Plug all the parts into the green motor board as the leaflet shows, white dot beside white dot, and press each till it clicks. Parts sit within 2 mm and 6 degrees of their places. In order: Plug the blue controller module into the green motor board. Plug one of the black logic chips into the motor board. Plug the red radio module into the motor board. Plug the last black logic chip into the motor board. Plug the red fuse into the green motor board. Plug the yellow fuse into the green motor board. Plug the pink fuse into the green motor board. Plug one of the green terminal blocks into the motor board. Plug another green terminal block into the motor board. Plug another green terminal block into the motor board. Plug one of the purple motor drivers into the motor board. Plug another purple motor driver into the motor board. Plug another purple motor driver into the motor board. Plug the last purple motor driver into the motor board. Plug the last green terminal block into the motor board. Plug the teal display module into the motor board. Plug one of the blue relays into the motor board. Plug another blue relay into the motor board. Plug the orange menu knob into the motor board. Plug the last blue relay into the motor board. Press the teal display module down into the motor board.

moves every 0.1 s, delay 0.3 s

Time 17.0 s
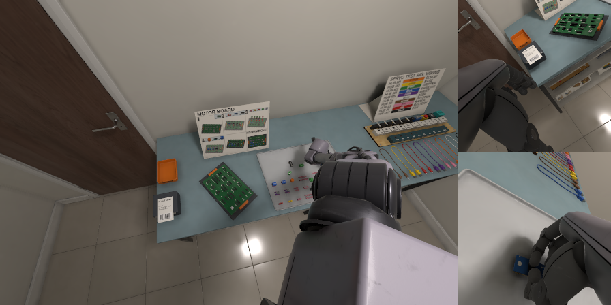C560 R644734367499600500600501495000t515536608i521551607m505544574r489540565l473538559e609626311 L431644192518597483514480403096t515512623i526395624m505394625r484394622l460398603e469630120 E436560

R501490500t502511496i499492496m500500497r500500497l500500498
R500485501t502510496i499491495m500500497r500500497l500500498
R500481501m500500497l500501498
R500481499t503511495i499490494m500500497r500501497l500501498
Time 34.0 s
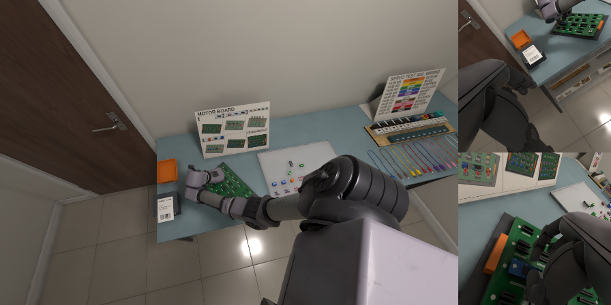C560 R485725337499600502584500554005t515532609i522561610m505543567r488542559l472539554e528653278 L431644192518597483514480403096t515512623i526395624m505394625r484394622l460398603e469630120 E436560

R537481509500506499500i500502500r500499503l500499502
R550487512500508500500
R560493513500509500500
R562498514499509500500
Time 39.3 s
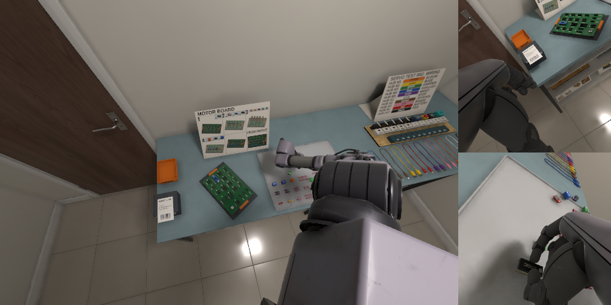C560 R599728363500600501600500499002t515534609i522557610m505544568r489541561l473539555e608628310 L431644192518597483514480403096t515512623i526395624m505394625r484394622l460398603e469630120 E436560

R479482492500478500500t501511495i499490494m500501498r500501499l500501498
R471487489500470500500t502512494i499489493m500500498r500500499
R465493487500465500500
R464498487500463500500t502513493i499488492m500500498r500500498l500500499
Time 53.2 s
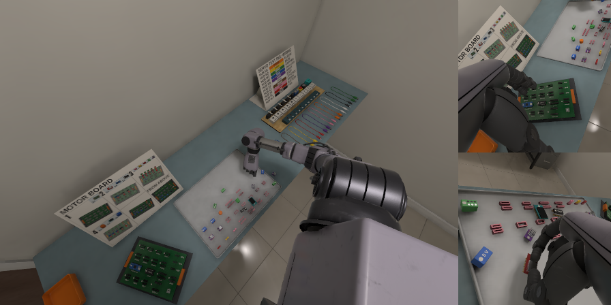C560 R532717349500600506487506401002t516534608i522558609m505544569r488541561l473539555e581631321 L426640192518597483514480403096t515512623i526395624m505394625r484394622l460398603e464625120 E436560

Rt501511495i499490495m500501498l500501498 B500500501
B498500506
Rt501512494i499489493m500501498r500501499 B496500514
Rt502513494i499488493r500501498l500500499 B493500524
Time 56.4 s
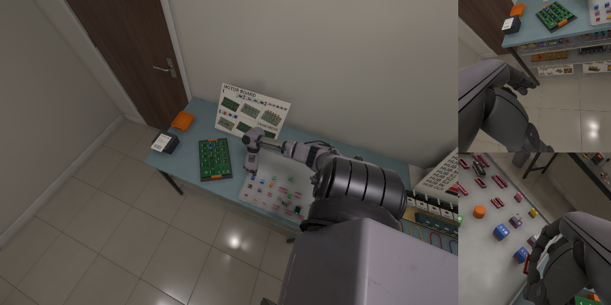C561 R535722344500600505487505401002t515534609i522558610m505545562r488542556l472540551e585635316 L431645186518597483515480403096t515512623i526395624m505394625r484394622l460398603e468630115 E436560

hold
hold
R497496500500505500500
R493492500500512500500
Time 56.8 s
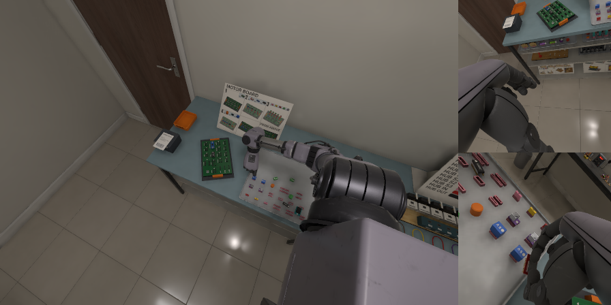C561 R536722344500600505487505401002t515534609i522558610m505545562r488542556l472540551e585635316 L430645187517597483514480403096t515512623i526395624m505394625r484394622l460398603e468630115 E436560

R487493500500522500500
R482498500500530500500
R479500500500535501500
R478500500500537501500
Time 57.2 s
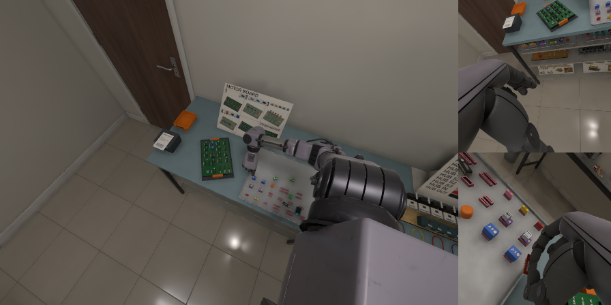C561 R534720344501600505475505403002t515534609i522558610m505545562r488542556l472540551e587634317 L430645187518597483514480403096t515512623i526395624m505394625r484394622l460398603e468630115 E436560

R479500500500537501500
R478500500500536501500
R478500500500537501500
R477500500501537501500
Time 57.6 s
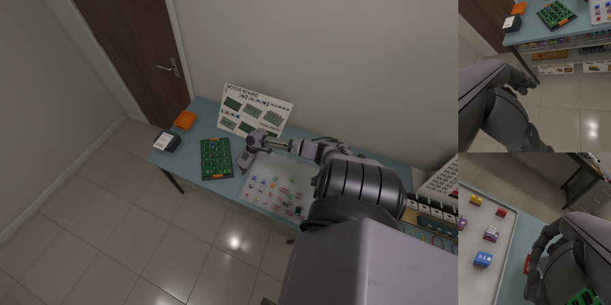C561 R525720344504600504431506428002t515534609i522558610m505545562r488542556l472540551e591631318 L430645187518597483514480403096t515512623i526395624m505394625r484394622l460398603e468630115 E436560

R478500500501538500500
R478500500501537500500
R478500500501537501500
R478500500501537501500
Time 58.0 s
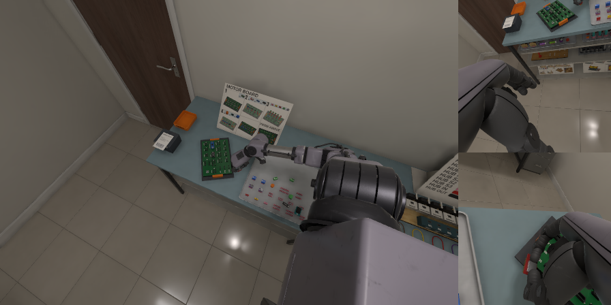C561 R516720344505600502404506474002t515534609i522558610m505545562r488542556l472540551e595633312 L430645187518597483514480403096t515512623i526395624m505394625r484394622l460398603e468630115 E436560

R477500500501537500500
R477500500501537500500
R478500500501537500500
R478501500501538499500
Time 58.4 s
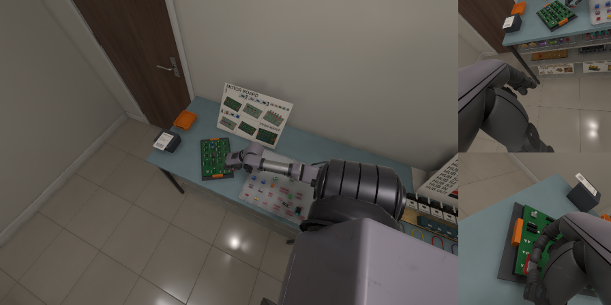C561 R507720344505600498404505527002t515534609i522558610m505545562r488542556l472540551e593642299 L430645187517597483514480403096t515512623i526395624m505394625r484394622l460398603e468630115 E436560

R478500500502537499500
R477500500502538499500
R478500500501537499500
R478500500501537499500
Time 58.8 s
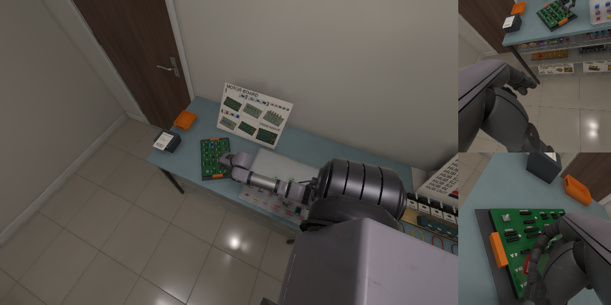C561 R498720345504600496432506573002t515534609i522558610m505545562r488542556l472540551e580652285 L430645187517597483514480403096t515512623i526395624m505394625r484394622l460398603e468630115 E436560

R478502500501537499500
R479504499500534499500
R484508500500526499500
R490512500501516499500t503513494i499487491r500501499
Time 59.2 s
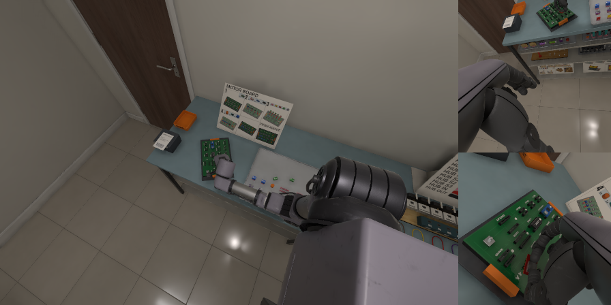C561 R490720345502600495473505596002t515534609i522558610m505545562r488542556l472540551e561657276 L430645187517597483514480403096t515512623i526395624m505394625r484394622l460398603e468630115 E436560

R496509499501508499500
R499503500
hold
hold
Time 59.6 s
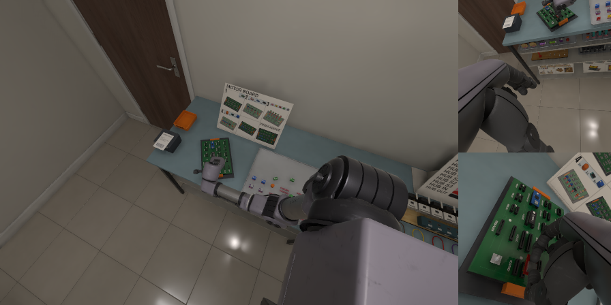C561 R483724344501600495513505599002t515534609i522557610m505545562r488543556l472540551e545657275 L430645187517597483514480403096t515512623i526395624m505394625r484394622l460398603e468630115 E436560

R499504502499496502500t503516492i499486491
R499508504499493503500t504521488i499482487
R501509502503494502500t504522488i498481487
R501507500507498502500t504522487
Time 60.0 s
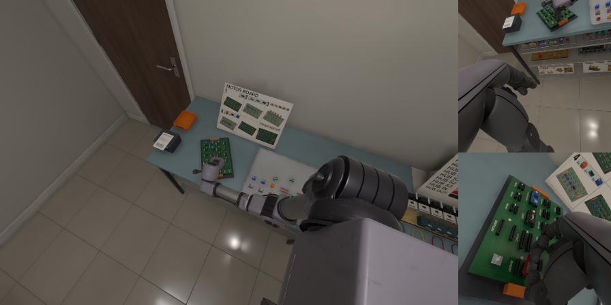C561 R482724345500600495513505599003t515534609i522557609m505545562r488543556l472540551e544657275 L430645187517597483514480403096t515512623i526395624m505394625r484394622l460398603e468630115 E436560

R500506498
R500504499502500500500i499481486
R500502499
R500502498
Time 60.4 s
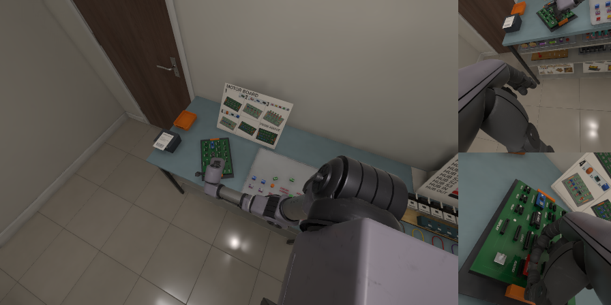C561 R482727345498600500507500600002t514534610i522557610m505545562r488543556l472540551e546658275 L430645187518597483514480403096t515512623i526395624m505394625r484394622l460398603e468630115 E436560

R501503498498500500500
R500503498496500500500
R500504499493500499500
R500505500491500499500
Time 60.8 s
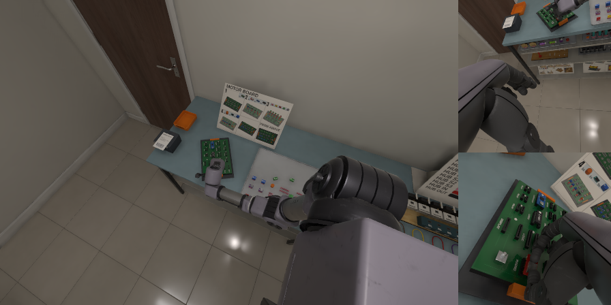C561 R482728345498600501506500600002t514534610i522557609m505545562r488543556l472540551e546658274 L430645187517597483514480403096t515512623i526395624m505394625r484394622l460398603e468630115 E436560

R500505501491500499500
R500504502492500499500
hold
hold
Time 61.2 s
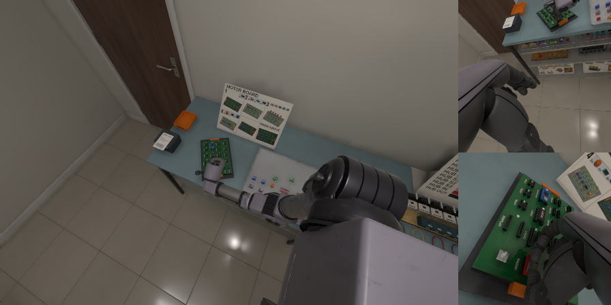C561 R482728345498600491506509599003t514533610i522557609m505545562r488543556l472540551e545657277 L430645187517597483514480403096t515512623i526395624m505394625r484394622l460398603e468630115 E436560

Rt505523486i499482488
hold
R501504500499500500500
R501506500497500500500
R501508500495500499500
R501510500i499483489
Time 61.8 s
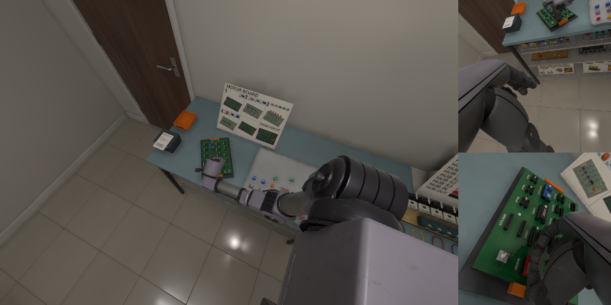C561 R482728346499599486507514599003t514533610i522556608m505545562r488543556l472540551e544657279 L430645187518597483514480403096t515512623i526395624m505394625r484394622l460398603e468630115 E436560

R501512500i499485491
R501511499
R502508502501499500500t506523488i500498501
R502503504502499500500t506521490i500501504
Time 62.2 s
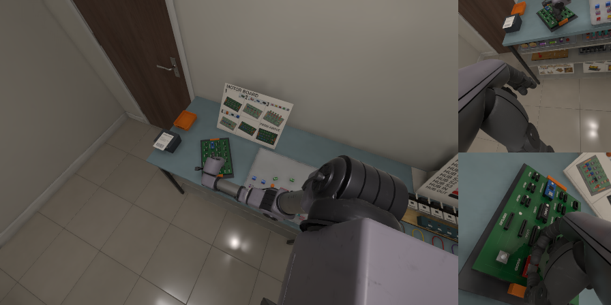C561 R482729346499598482507518598002t514531610i521551605m505545562r488543556l472540551e543656281 L430645187517597483514480403096t515512623i526395624m505394625r484394622l460398603e468630115 E436560

R502499503503500500500
R502497504
R502497505
R502497505t506523487i500495501
